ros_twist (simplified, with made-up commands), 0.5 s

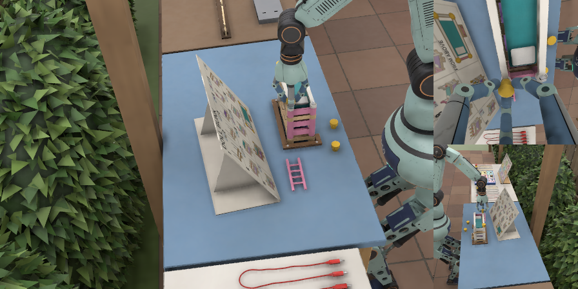R 336 -64 183, 0 0 -100, -77 63 0, 21, tips 0 -18 146, 17 9 146, -15 10 147. Base. Camera 548 1048 1164, 1 -70 -71, -99 8 -10

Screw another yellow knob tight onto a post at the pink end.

twist: {linear: {x: 0.001, y: 0.000, z: -0.004}, angular: {x: 0.02, y: -0.01, z: -2.15}}
gripper: {position: 0.006}
thumb: {thumb_x: 0.000, thumb_y: 0.000, thumb_z: 0.000}
index: {index_x: 0.000, index_y: 0.000, index_z: 0.000}
middle: {middle_x: -0.003, middle_y: 0.000, middle_z: 0.001}
cmd_vel: {linear: {x: 0.000, y: 0.000}, angular: {z: 0.000}}
